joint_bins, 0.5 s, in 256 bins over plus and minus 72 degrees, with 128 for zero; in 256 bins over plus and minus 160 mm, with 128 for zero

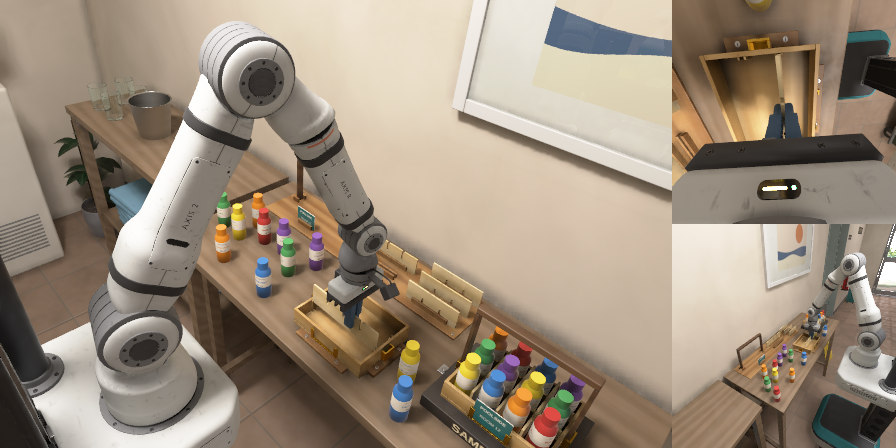R joints 14 23 130 -1 28 -104, 440 -92 62, -2 0 -100, -100 -1 2, 3. Torso joints 512. Base. Camera -86 -542 793, 58 57 -58, 73 -69 6

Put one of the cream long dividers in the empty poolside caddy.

128 133 130 130 119 126 1 128 128 128 128
